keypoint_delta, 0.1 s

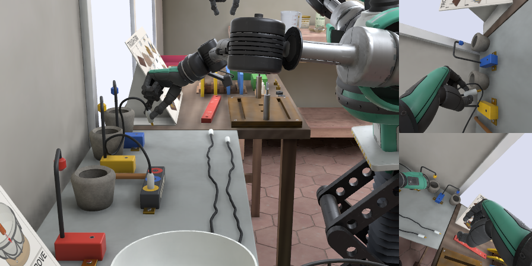R 68 125 1510, 0 100 0, -99 0 10, 15, tips 15 26 125, 15 69 126, 7 43 74, -10 40 66, -21 39 60. L -125 355 1296, -54 81 -21, 58 18 -79, 3, tips 17 -33 125, 16 -58 125, 6 -45 65, -10 -42 58, -21 -41 52. Base. Camera 1343, 0 30 95, 100 1 0

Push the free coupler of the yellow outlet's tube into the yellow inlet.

R500500500495500500504500500t500500500i500500500m500500499r500500499l500500500 L496514477477480491485484486t501492498i501507498m500500500r500500500l501500500 B500500500
